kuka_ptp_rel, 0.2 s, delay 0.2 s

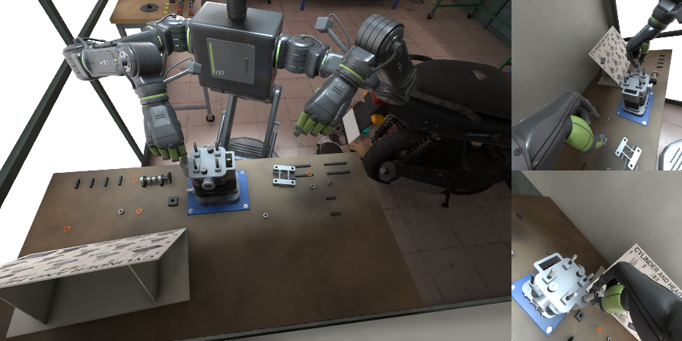R joints 98 25 -72 95 78 -80 35, 510 -9 1015, 1 0 -100, 82 58 1, 0, tips 10 39 125, 21 54 126, 6 45 70, -10 42 62, -21 40 56. L joints 96 71 -52 109 105 -91 29, 404 272 1089, -8 -24 -97, -94 34 -1, 17, tips 15 -24 125, 15 -69 125, 6 -43 75, -10 -40 66, -21 -39 60. Torso joints 297. Base. Camera 822 247 1498, -54 -10 -83, -24 97 3

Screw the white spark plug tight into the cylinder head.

R: PTP_REL {A1 0.02, A2 0.00, A3 0.00, A4 0.05, A5 0.00, A6 -0.02, A7 0.04}
R: SET_thumb({thumb_x -0.3, thumb_y 1.0, thumb_z -0.8})
L: GRIP(17.2)
